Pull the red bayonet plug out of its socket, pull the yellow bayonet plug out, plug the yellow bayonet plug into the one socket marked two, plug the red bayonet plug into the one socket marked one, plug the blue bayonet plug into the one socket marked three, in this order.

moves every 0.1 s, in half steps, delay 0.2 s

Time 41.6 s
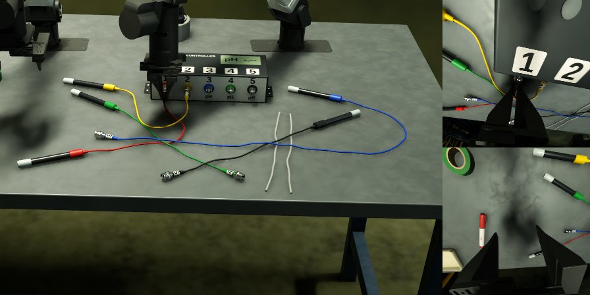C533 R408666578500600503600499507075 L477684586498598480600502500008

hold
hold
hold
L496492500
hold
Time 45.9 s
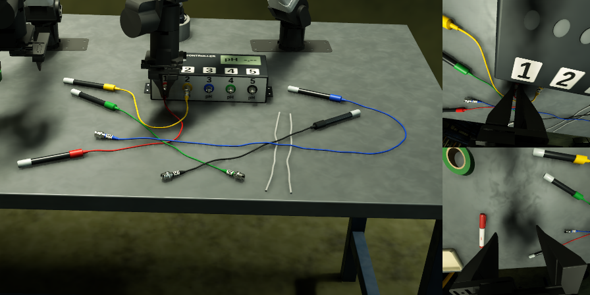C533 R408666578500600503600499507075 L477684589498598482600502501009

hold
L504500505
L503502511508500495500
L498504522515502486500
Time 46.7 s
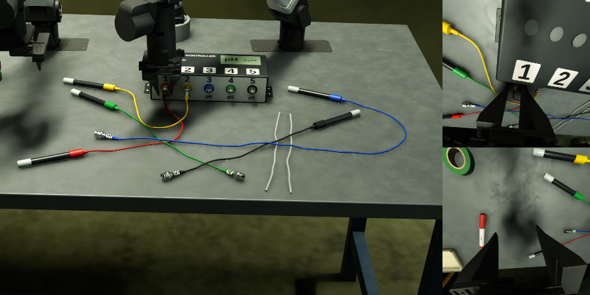C533 R408666578500600503600499507075 L477684592506599490600494502024

hold
hold
L499502506502500508500
L499498502501500522500
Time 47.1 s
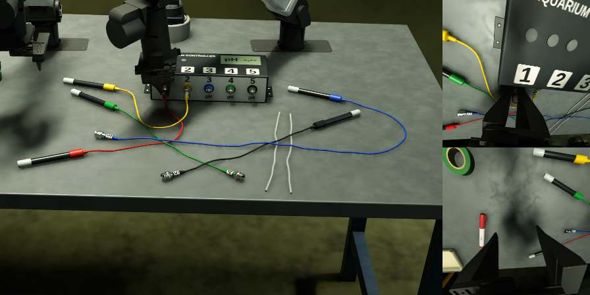C533 R408666578500600503600499507075 L477684593511599494599489501013

L500498504502502532500
L499498506502502536500
L499498506502502536500
L500498504502502536500
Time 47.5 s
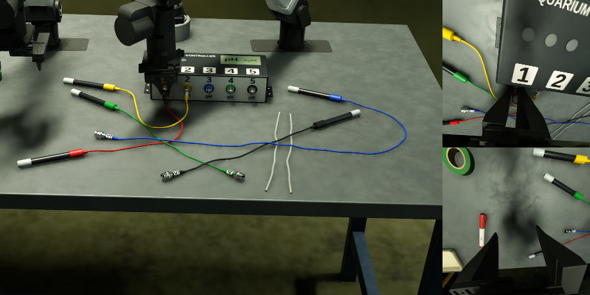C533 R408666578500600503600499507075 L477683592496600494600504501013

L500496504502502536500
L500496504501502538500
L500496504501502538500
L500496504499502537500
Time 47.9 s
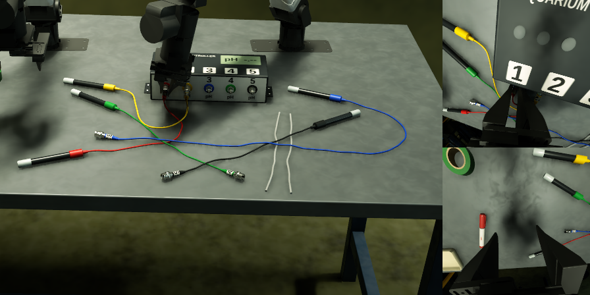C533 R408666578500600503600499507075 L477683592473596493596527501013

L501496505499504537500
L500496504499504537516
L500496504500504528500
hold
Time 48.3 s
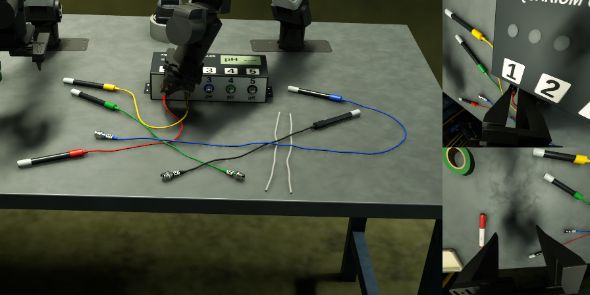C533 R408666578500600503600499507075 L477683592450586493586550501013

hold
hold
L501498503500502493500
L497502505501502479500
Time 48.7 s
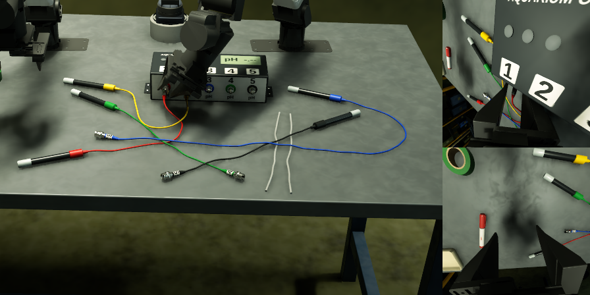C533 R408666578500600503600499507075 L477683593443582494582557501029

L498502503501502468500
L496504502500502465500
L499504502501500463500
L502506501501500463500
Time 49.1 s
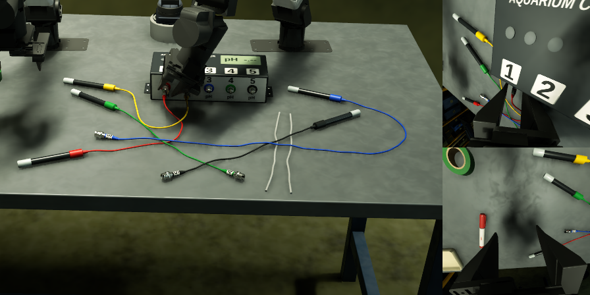C533 R408666578500600503600499507075 L476683593456589494590545501029

L502506501501500463500
L502504501501500463500
L500502500501500463500
L499502502501500463500
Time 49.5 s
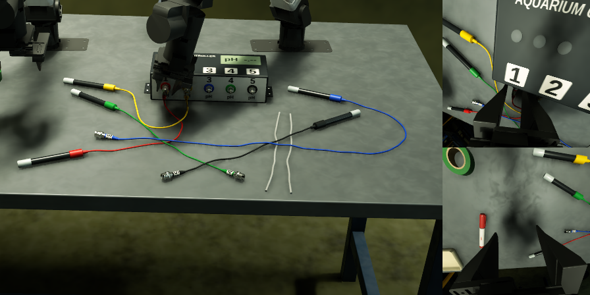C533 R408666578500600503600499507075 L477684594478598495598522501029

L501504503501500463500
L503504502501498463471
L502504501500498472500
hold
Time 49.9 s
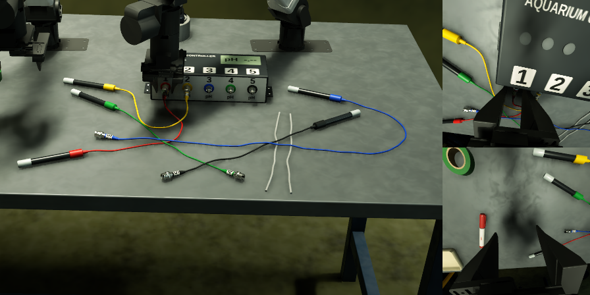C533 R408666578500600503600499507075 L477684594503600495600497501029

L497504501500500496500
hold
L498500499499500509500
L499498495498500527500
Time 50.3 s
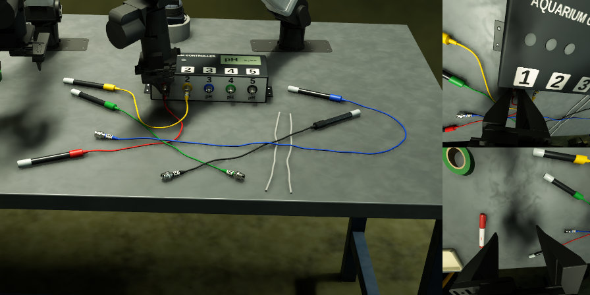C533 R408666578500600503600499507075 L477684594512599495599488501013

L499496497499502537500
L499498497500502539500
L499496497497502540500
L499496497497502540500
